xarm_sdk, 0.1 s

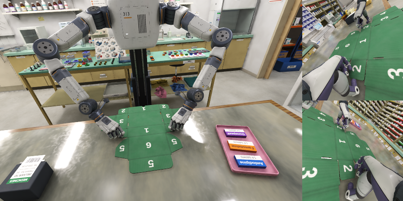R 473 -172 -1, 0 10 -99, 57 82 9, 29, tips 15 17 107, 16 78 108, 6 44 74, -10 40 66, -21 39 60. L 470 164 -2, 0 -10 -99, -58 81 -9, 17, tips 16 -25 106, 17 -69 108, 6 -43 71, -10 -40 63, -21 -40 57. Base. Camera 1041 -15 569, -84 7 -53, 12 99 -5
right.set_servo_cartesian([472.6, -171.6, -1.1, 175.0, -3.4, 145.5])
right.set_gripper_position(260)
right.move_thumb(15.4, 16.7, 107.0)
right.move_index(15.8, 78.2, 107.9)
right.move_middle(5.7, 44.0, 74.3)
right.move_ring(-9.7, 40.0, 65.7)
right.move_little(-21.4, 38.9, 59.9)
left.set_servo_cartesian([470.4, 164.2, -2.4, -175.1, -3.4, -144.6])
left.set_gripper_position(147)
left.move_thumb(16.1, -24.6, 106.1)
left.move_index(17.0, -69.1, 107.6)
left.move_middle(6.1, -43.3, 71.1)
left.move_ring(-9.8, -40.2, 62.9)
left.move_little(-21.4, -39.5, 57.1)
base.move(0.0, 0.0, 0.0)

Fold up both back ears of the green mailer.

right.set_servo_cartesian([473.1, -172.5, -3.1, 175.5, -3.5, 145.5])
right.set_gripper_position(276)
right.move_thumb(16.4, 14.7, 107.0)
right.move_index(15.6, 78.3, 107.7)
right.move_middle(5.7, 44.0, 74.5)
right.move_ring(-9.7, 40.0, 66.5)
right.move_little(-21.3, 39.1, 60.2)
left.set_servo_cartesian([471.6, 163.3, -4.1, -175.0, -3.4, -144.5])
left.set_gripper_position(275)
left.move_thumb(16.0, -13.6, 107.1)
left.move_index(16.3, -78.4, 107.9)
left.move_middle(6.1, -43.3, 74.4)
left.move_ring(-9.8, -40.2, 64.9)
left.move_little(-21.5, -39.5, 59.3)
base.move(0.0, -0.1, 0.0)
